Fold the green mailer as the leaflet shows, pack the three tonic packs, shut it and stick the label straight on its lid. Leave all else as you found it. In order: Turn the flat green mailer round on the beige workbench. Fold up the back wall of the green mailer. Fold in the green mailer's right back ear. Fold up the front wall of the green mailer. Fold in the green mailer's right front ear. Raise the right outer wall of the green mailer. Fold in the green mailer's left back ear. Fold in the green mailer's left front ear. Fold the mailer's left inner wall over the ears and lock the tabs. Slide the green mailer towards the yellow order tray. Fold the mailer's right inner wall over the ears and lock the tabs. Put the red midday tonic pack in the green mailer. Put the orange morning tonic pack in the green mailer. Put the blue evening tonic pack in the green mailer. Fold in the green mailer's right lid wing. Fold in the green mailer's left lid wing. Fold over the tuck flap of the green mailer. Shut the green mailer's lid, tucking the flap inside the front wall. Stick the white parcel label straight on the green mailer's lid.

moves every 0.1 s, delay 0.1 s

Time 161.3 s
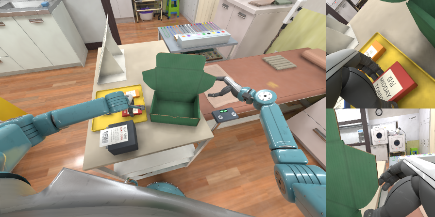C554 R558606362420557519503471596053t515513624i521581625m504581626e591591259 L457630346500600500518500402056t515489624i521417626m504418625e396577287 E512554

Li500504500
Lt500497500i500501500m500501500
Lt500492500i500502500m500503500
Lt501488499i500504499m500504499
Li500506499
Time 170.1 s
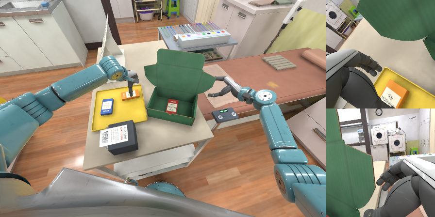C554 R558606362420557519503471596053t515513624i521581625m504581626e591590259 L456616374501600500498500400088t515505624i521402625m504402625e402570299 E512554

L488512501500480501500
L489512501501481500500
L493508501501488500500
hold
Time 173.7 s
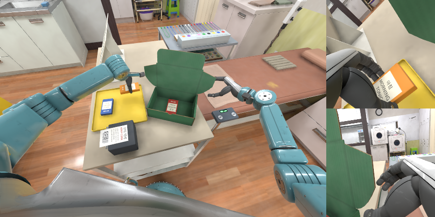C554 R558606362420557519503471596053t515513624i521581625m504581626e591591259 L453614374500600499528499404053t515489624i521421625m504421625e405571301 E512554

L506497491500508500500
L510495483500515500500
L512494479500519500500
L513494478500520500500
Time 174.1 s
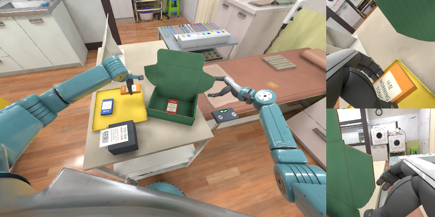C554 R558606362420557519503471596053t515513624i521581625m504581626e591590259 L457612368500600500510500401053t515489624i521421625m504421625e401570299 E512554

L514494478500520500500
L513494478500520500500
L513493478499519500500
L513493479499519500500t502489499
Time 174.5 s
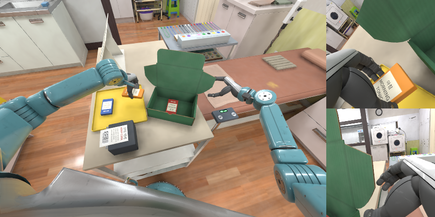C554 R558606362420557519503471596053t515513624i521581625m504581626e591590259 L462609359500600500481500402053t515489624i521421625m504421625e396568296 E512554

L513494479500520500500e490491497
L514494480500520500500
L517495484500519500500
L520497489499519499500
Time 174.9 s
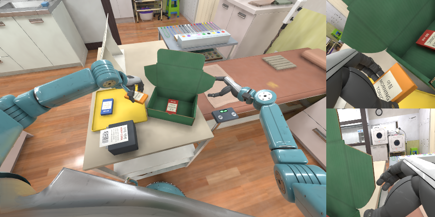C554 R558606362420557519503471596053t515513624i521581625m504581626e591590259 L469607351499600500454500411053t516489624i521421625m504421625e393565295 E512554

L523498494499520499500
L525499497500520500500t499489499
L526500497500519500500
L526500498500519500500
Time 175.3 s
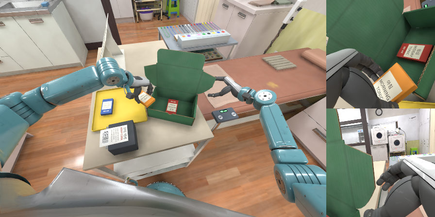C554 R558606362420557519503471596053t515513624i521581625m504581626e591590259 L479606348499600500430499428053t515489624i521421625m504421625e398566298 E512554

L526500498500519500500
L526499498500519500500
L526500498500520500500
L526500498500520499500
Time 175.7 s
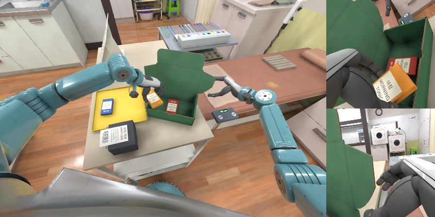C554 R558606362420557519503471596053t515513624i521581625m504581626e591590259 L490606348499600500413499451053t515489624i521422625m504421625e406566304 E512554

L526500498500519499500
L526500498500519500500
L526502499500520500500
L525503501500520500500
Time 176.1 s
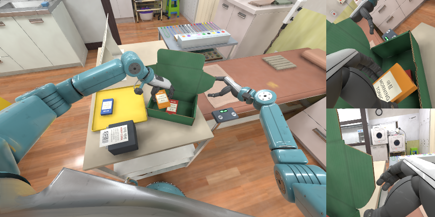C554 R558606362420557519503471596053t515513624i521581625m504581626e591590259 L501607347500600500403500478053t515489624i521422625m504421625e416567309 E512554

L525506502500519500500
L524508503500518500500
L521514503500516500500
L517520502501513500500
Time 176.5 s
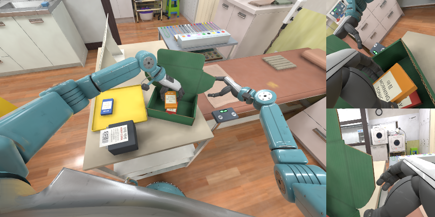C554 R558606362420557519503471596053t515513624i521581625m504581626e591590259 L511611348499600499400499504053t515489624i521422625m504421625e429567312 E512554

L512529501501508500500
L507535500
L503531500
L501522500
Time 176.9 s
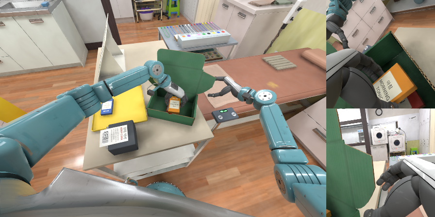C554 R558606362420557519503471596053t515513624i521581625m504581626e591590259 L515624348499600500401499511053t515489624i521422625m504421625e436571310 E512554

L500511500
hold
hold
L499498502
L498496504500501500500
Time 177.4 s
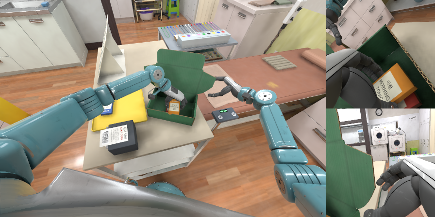C554 R558606362420557519503471596053t515513624i521581625m504581626e591590259 L515626348499600500401499511053t515489624i521422625m504421625e436572310 E512554

L496497510500507499500
L494499513500513499500
L496502510500511500500
L499503504t501488500i499507500
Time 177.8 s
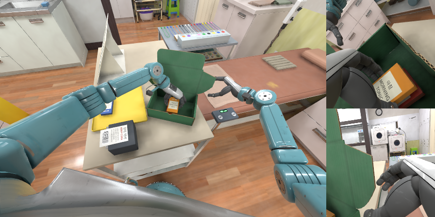C554 R558606362420557519503471596053t515513624i521581625m504581626e591590259 L513626353500600500403500523053t515489624i521422625m504421625e441570311 E512554

L500502500
hold
hold
Lt501491499i500505499m500503499
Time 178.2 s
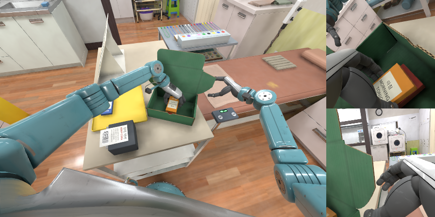C554 R558606362420557519503471596053t515513624i521581625m504581626e591590259 L513626353500600500403500525053t515489625i521422626m504421625e442570311 E512554

L499499500t500497500i500502500m500501500
L499490500t500501500i500499500m500499500
L498479500t500501500i500499500m500499500e490490505
L493470498t500502500i500498500m500498500
L487467497t500502500i500498500m500497500
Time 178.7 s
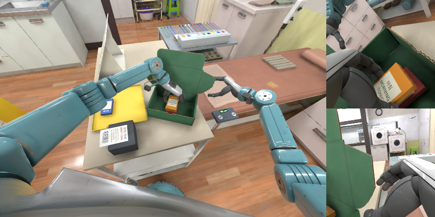C554 R558606362420557519503471596053t515513624i521581625m504581626e591591259 L511619353500600500403500524056t515491625i521420626m504419625e438567313 E512554

L479469498t500506500i500492500m500493500
L471474500t500510500i500487500m500488500
L463483502t500513500i500485500m500485500
L457491505t500508500m500489500
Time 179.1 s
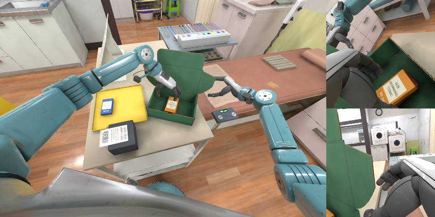C554 R558606362420557519503471596053t515513624i521581625m504581626e591590259 L500608352500600501403500524078t515501625i521407626m504408625e426564313 E512554

L454496506
L453498506
L452502503499496500500
L450505499499492500500e460497483
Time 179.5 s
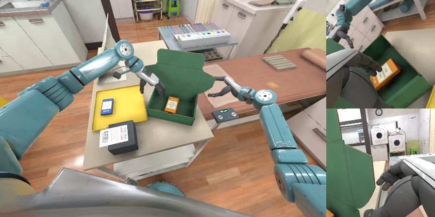C554 R558606362420557519503471596053t515513624i521581625m504581626e591590259 L477607354500600500402500521087t515504625i521403626m504402625e412563309 E512554

L448507497500491500500
L448508497500491500500
L449508497500491500500
L449508497499491500500
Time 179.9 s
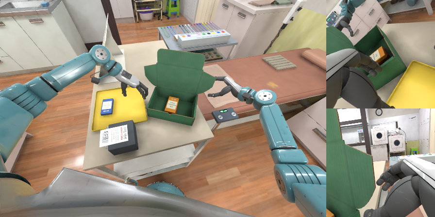C554 R558606362420557519503471596053t515513624i521581625m504581626e591591259 L458610353500600500400500509087t515504625i521403626m504402625e396562299 E512554

L448507497500491500500
L448508497500490501500
L451511498500491501500
L454514500499491500500
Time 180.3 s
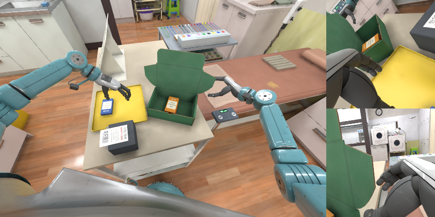C554 R558606362420557519503471596053t515513624i521581625m504581626e591590259 L434614352500600500400500494087t515504625i521403626m504402625e385559289 E512554

L459519503500491500500
L466522504500492500500e494499493
L480516503
hold
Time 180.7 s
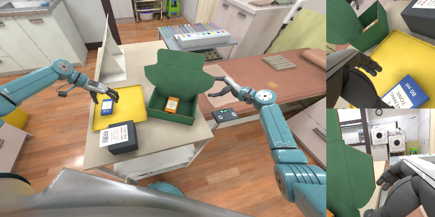C554 R558606362420557519503471596053t515513624i521581625m504581626e591590259 L422621353501600500401501485087t515504625i521403626m504402625e382559286 E512554

L500501500500500501500
hold
hold
L500510500500499500500t500498500i500502500m500503500
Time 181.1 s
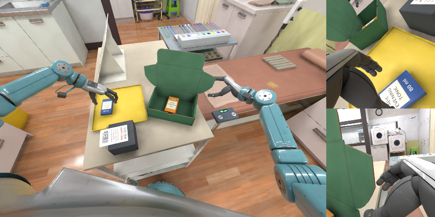C554 R558606362420557519503471596053t515513624i521581625m504581626e591591259 L422622353500600500401500485087t515504625i521403626m504402625e382559286 E512554

L499520500500498500500t500496500i500504500m500505500
L499522499m500505500
L499516500t500497500i500503500m500505500
L500508500t500497500i500503500m500505500
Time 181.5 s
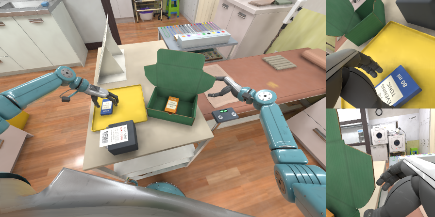C554 R558606362420557519503471596053t515513624i521581625m504581626e591590259 L422629353500600500401500483078t515500625i521407626m504407625e383562286 E512554

L500503500t500497500i500503500m500505500
Lt500497500i500503500m500505500
Lt500497500i500503500m500505500
Lt500497500i500504500m500505500
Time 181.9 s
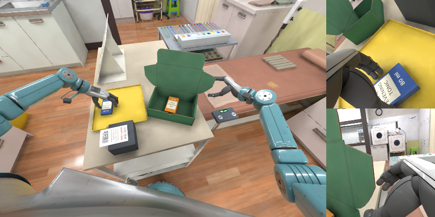C554 R558606362420557519503471596053t515513624i521581625m504581626e591590259 L422630353500600500401500483069t515496625i521411626m504414625e384563286 E512554

Lt500497500m500505500
Lt500497500i500504500m500505500
Lt500497500i500504500m500505500
Lt500497500i500504500m500505500
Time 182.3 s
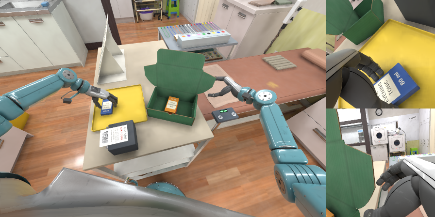C554 R558606362420557519503471596053t515513624i521581625m504581626e591590259 L422630353500600500401500483061t515493625i521416626m504420625e384563286 E512554

Lt500497500i500504500m500505500
Lt500496500i500504500m500505500
Lt500501500i500504500m500500499
Li500505500m500499500
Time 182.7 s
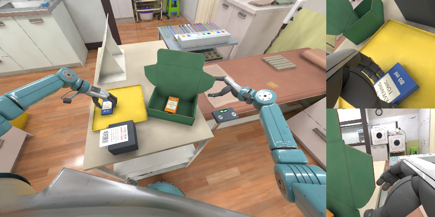C554 R558606362420557519503471596053t515513624i521581625m504581626e591590259 L422630353500600500401500483057t515493625i521420626m504422626e384563286 E512554

Li500505500
Li500505500
Lt500498500i500502500m500501500
Lt500493500i500503499m500502499
Lt501489500i500505499m500503499
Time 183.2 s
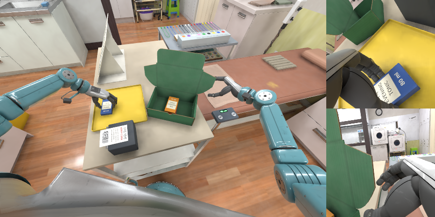C554 R558606362420557519503471596053t515513624i521581625m504581626e591590259 L422630353500600500401500483055t515493625i521423625m504422625e384563286 E512554

Lt501488500i500506499m500503499
Li500507499m500504499
Li500508499
Lt500490499
Lm500504500
L500498500
L501488499
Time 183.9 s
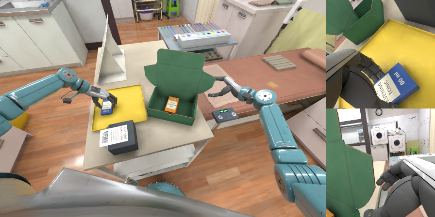C554 R558606362420557519503471596053t515513624i521581625m504581626e591590259 L422630353500600500401500483053t515492624i521424625m504423625e384562286 E512554

L502475499
L505463499
L507459499
L505472499
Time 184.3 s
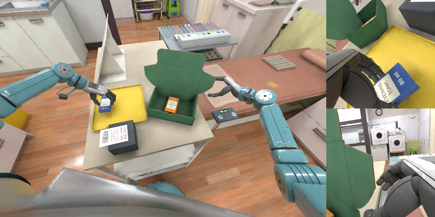C554 R558606362420557519503471596053t515513624i521581625m504581626e591590259 L423618352500600500401500483053t515492624i521424625m504424625e380557285 E512554

L502489499
hold
hold
L521497504500503500500
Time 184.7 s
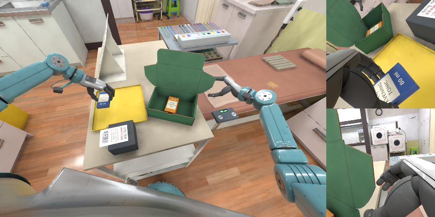C554 R558606362420557519503471596053t515513624i521581625m504581626e591590259 L424613352500600500401500483053t515492624i521424625m504424625e380556284 E512554

L543493508500506500500
L553491511500507500500t501489500m500503499e523507525
L552491510500507500500
L551491510501507500500
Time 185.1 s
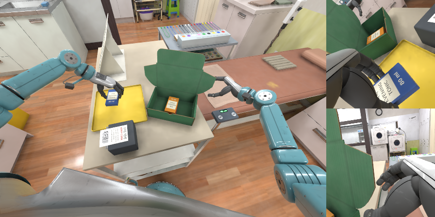C554 R558606362420557519503471596053t515513624i521581625m504581626e591590259 L444610356500600500400500492053t515492624i521424625m504424625e389559294 E512554

L552492509501507500500
L552492508500507499500
L552493505500507499500
L551495499500508500500
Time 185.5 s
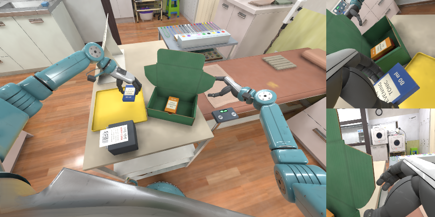C554 R558606362420557519503471596053t515513624i521581625m504581626e591590259 L466607359500600500400500503053t515492625i521424625m504424625e403562304 E512554

L551497493501507500500
L552499490501507500500e530501513
L552500488500507500500e532500512
L552500489500507499500e535501512
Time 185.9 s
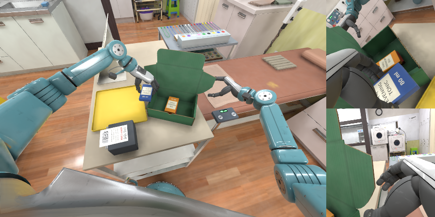C554 R558606362420557519503471596053t515513624i521581625m504581626e591590259 L485607356500600500401500513053t515492625i521424625m504424625e417563310 E512554

L551504491500507499500
L548510495501507500500
L542517497501506500500
L529525498500504500500
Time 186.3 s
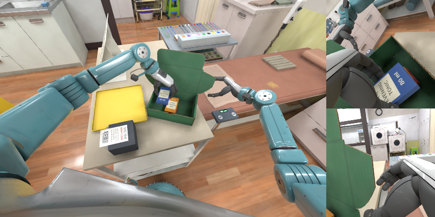C554 R558606362420557519503471596053t515513624i521581625m504581626e591590259 L506610353500600501403500523053t515492625i521424625m504424625e433564314 E512554

L517530498
L508527499
L503519500
L500510500
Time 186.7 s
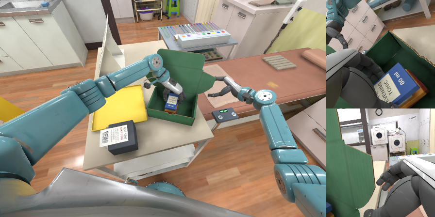C554 R558606362420557519503471596053t515513624i521581625m504581626e591590259 L513621353500600500403500525053t515492625i521424625m504424625e440568312 E512554

hold
hold
hold
R499500498500501500500 Lt501492500i500505500
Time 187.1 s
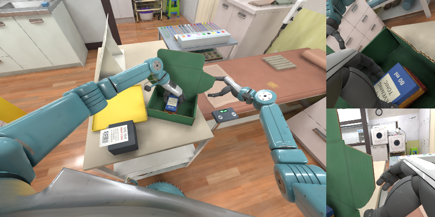C554 R558606362420557519503471596053t515513624i521581625m504581626e591590259 L513622353500600500403500525053t515492625i521424625m504424625e440568312 E512554

R498500495500502500500 L500499500t500497500i500502500m500501500
R498500494500503500500 L500498500t500501500i500499500m500499500
R498500494500503500500 Lt500501500i500499500m500498500
R498500494500502500500 L500498500t500502500i500498500m500498500
